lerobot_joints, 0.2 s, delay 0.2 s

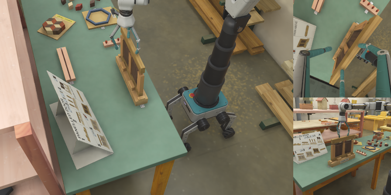R joints 89 20 -92 87 89 -87 -114, 629 -23 299, 0 0 -100, -100 0 0, 110, tips 0 -47 200, 60 35 199, -60 35 200. Torso joints 523. Base. Camera 1004 1028 1374, -26 -53 -80, -93 37 6
{"j1.pos": 89.4, "j2.pos": 20.5, "j3.pos": -92.1, "j4.pos": 86.7, "j5.pos": 89.5, "j6.pos": -87.5, "j7.pos": -113.6, "grip.pos": 63, "thumb_x.pos": 0.0, "thumb_y.pos": -46.7, "thumb_z.pos": 199.7, "index_x.pos": 59.7, "index_y.pos": 34.6, "index_z.pos": 199.2, "middle_x.pos": -59.6, "middle_y.pos": 34.9, "middle_z.pos": 199.7, "t1.pos": 523.2, "forward.pos": 0.0, "left.pos": 0.0, "turn_left.pos": 0.0}

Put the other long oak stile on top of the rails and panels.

{"j1.pos": 87.5, "j2.pos": 20.0, "j3.pos": -93.0, "j4.pos": 85.7, "j5.pos": 87.8, "j6.pos": -85.9, "j7.pos": -114.1, "grip.pos": 63, "thumb_x.pos": 0.0, "thumb_y.pos": -46.5, "thumb_z.pos": 199.5, "index_x.pos": 60.6, "index_y.pos": 33.7, "index_z.pos": 201.3, "middle_x.pos": -60.0, "middle_y.pos": 35.1, "middle_z.pos": 199.7, "t1.pos": 523.0, "forward.pos": 0.1, "left.pos": 0.1, "turn_left.pos": 0.0}
